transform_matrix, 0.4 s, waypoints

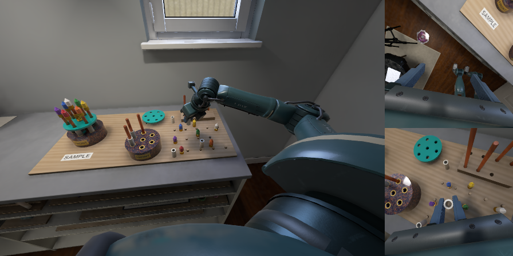R 530 -285 128, 52 9 -85, 15 -99 -1, 19. L 466 367 297, 0 0 -100, 0 -100 0, 110. Base. Head -32 40. Camera 102 -45 490, 65 -40 -65, -52 -85 0
right matrix: 0.841 0.153 0.519 0.530 0.127 -0.988 0.086 -0.285 0.526 -0.007 -0.851 0.128; gripper: 0.019
left matrix: 1.000 0.001 0.001 0.466 0.001 -1.000 0.001 0.367 0.001 -0.001 -1.000 0.297; gripper: 0.110
base: 0.000 0.000 0.000
head: -0.552 0.704

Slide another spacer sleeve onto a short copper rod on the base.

right matrix: 0.801 0.330 0.500 0.578 0.276 -0.944 0.180 -0.156 0.531 -0.006 -0.847 0.187; gripper: 0.013
left matrix: 1.000 0.001 0.000 0.466 0.001 -1.000 0.000 0.368 0.000 0.000 -1.000 0.296
